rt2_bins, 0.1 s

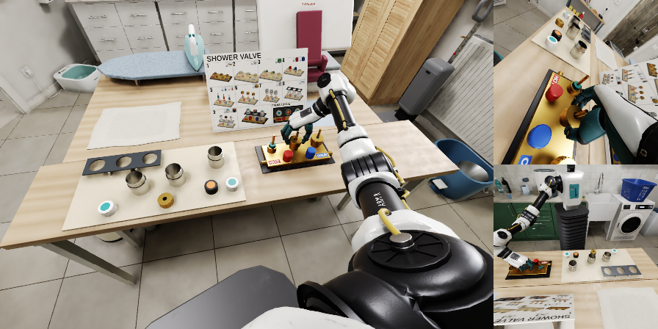R 492 -493 65, 0 0 -100, 51 86 0, 43, tips 16 18 125, 24 76 126, 6 76 125, -10 40 66, -21 39 60. Base. Camera 83 -43 630, 54 -32 -78, -48 -88 2

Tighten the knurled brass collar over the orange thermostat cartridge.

0 128 128 128 128 128 97 189 129 140 126 127 123 127 128 123 126 128 128 127 128 129 126 128 128 128
